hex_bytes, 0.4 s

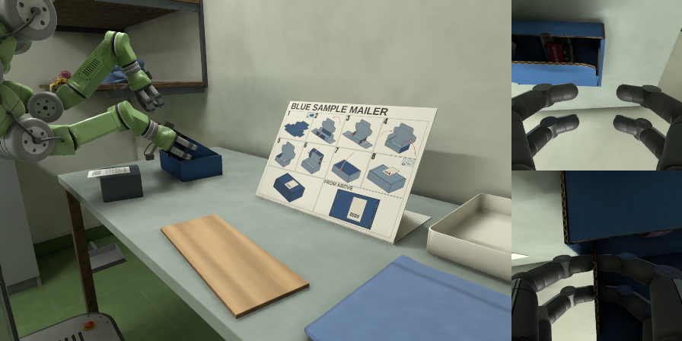R -220 246 1135, 70 55 45, -49 -9 87, 0, tips 19 -8 130, 18 6 130, -18 6 131, -18 -8 131. L -376 114 1281, 36 90 23, -54 0 84, 36, tips 18 26 131, 18 -26 131, -18 -26 131, -18 26 131. Base. Camera 1141, -1 27 96, 100 2 0

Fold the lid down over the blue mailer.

8007FF806800800800FFF8008008008008008008008008008008008005DB6AEBB07FAAD07FFB63800800800800800800800800800800800800800800800
